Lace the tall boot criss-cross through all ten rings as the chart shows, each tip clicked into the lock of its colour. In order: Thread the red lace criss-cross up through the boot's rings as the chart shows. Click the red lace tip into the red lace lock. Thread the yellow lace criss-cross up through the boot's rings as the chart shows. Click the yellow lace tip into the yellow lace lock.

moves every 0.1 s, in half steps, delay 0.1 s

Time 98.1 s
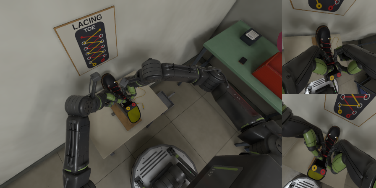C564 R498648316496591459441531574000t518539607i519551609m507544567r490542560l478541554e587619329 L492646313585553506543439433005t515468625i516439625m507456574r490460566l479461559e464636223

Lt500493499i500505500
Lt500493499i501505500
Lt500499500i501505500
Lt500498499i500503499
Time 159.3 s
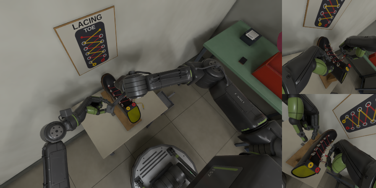C564 R498643318531595504431519570000t518537606i519553608m507544564r490541558l478542552e573602324 L477646305590543513522483404006t515468624i516438625m507457574r490460566l478461560e458638202

R505486494518468490500 L500500500500500500500
R507486494517468488500 L502498499
R508486493517468488500
R507486494516468491500
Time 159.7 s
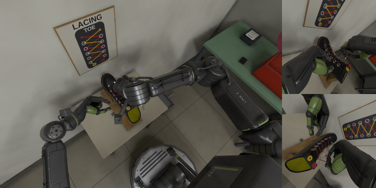C564 R499640317535590525418517554000t518537606i519553608m507544564r490541558l478542552e573599324 L477646305590542513522483404006t515468624i516438625m507457574r490460566l478461560e458638203

R507486494516468491500
R508488493518468490500
R508488493519470492500
R510492491519470494500
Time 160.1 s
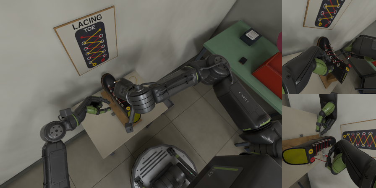C564 R500637316532583545408517535000t518537606i519553608m507544564r490541558l478542552e574596324 L477646305590542513522483404006t515468624i516438625m507457574r490460566l478461560e458638203

R509494489521470500500e514484504
R509496487524470503500e516484506
R511498486524472503500e517492507
R511498486523472506500
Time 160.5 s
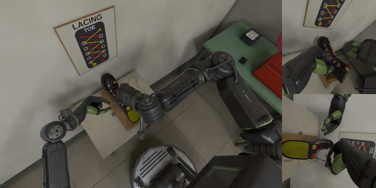C564 R501636315520574564402513516000t518537606i519553608m507544564r490541558l478542552e577593325 L477646305590542513522483404006t515468624i516438625m507457574r490460566l478461560e458639203

R511500486523472506500
R511500486525472505500
R511500486525470507500
R511500486523470508500
